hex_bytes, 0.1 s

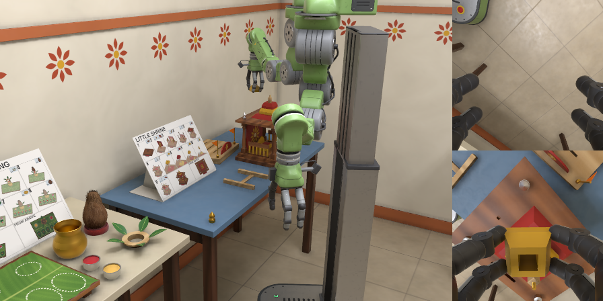R 145 519 2339, 0 100 0, -30 0 95, 38, tips 19 -26 146, 18 28 146, -18 27 146, -18 -27 146. L 157 583 1109, 0 100 0, 23 0 -97, 92, tips 19 54 147, 18 -54 147, -18 -54 146, -18 54 147. Base. Camera 895, 0 34 94, 100 0 0

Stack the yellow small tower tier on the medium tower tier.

73583F7DF80180696DD0880080080080080080080080080080080080080080080080080080044C800800800800800800800800800800800800800800800
